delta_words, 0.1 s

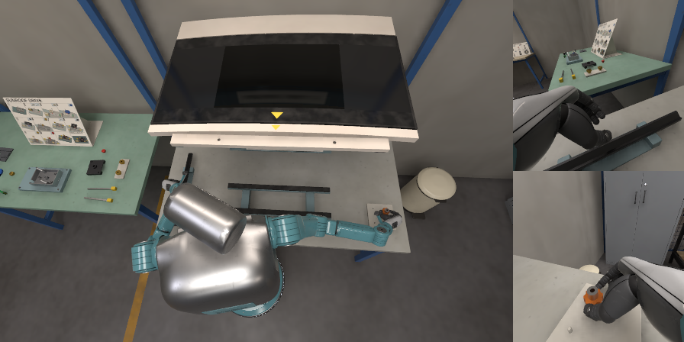R 552 1298 375, 1 72 70, 100 0 -2, 18, tips 15 22 124, 15 67 125, 6 44 67. L -522 1206 537, 3 85 53, 100 1 -7, 23, tips 15 -28 124, 22 -66 125, 4 -65 126. Base. Camera 1336, -7 90 43, 100 8 0

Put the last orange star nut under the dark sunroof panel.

R left 1 up 13 near 1 tipnear 5 ccw 1 tipright 1 close 15t500505500i500496499m500500500 Lt500499500m500500500 B500500500
